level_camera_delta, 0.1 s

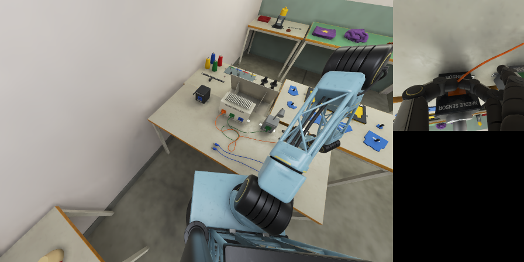R 737 876 448, 14 87 47, -82 -16 55, 0, tips 0 -12 157, 30 94 176, 0 6 161, -30 108 170. Base. Camera 932, 0 85 53, 100 0 0

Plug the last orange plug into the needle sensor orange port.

R504501507500500500500t500516490i500500500m500472478r500500500 B500500500
